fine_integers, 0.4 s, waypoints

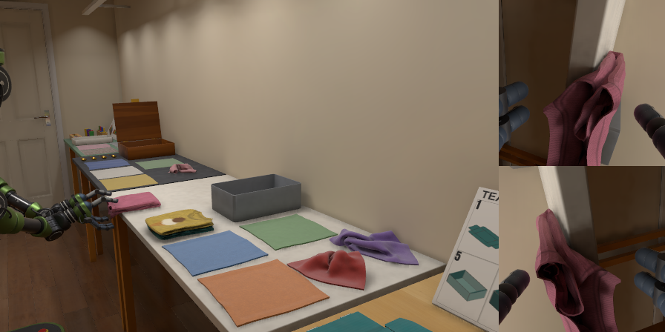R 460 -51 0, 97 5 -25, -25 7 -97, 91, tips 0 -55 146, 12 53 147, -12 53 147. L 463 65 1, 97 -9 -24, 25 6 97, 91, tips 0 55 145, 12 -54 147, -12 -53 147. Base. Camera 114 -1757 538, 50 84 -21, 86 -52 -3
46002,-5147,27,-13465,13969,-9930,9109,0,-5481,14565,1151,5339,14663,-1151,5337,14672,46285,6502,87,13707,13605,9616,9117,0,5483,14542,1152,-5352,14664,-1151,-5335,14685,0,0,0

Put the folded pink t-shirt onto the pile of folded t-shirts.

48324,-5172,108,-13002,13465,-10291,9127,0,-5507,14562,1151,5374,14660,-1151,5372,14669,48620,6483,136,13237,13088,9993,9150,0,5535,14538,1151,-5372,14660,-1151,-5371,14682,29,-9,0
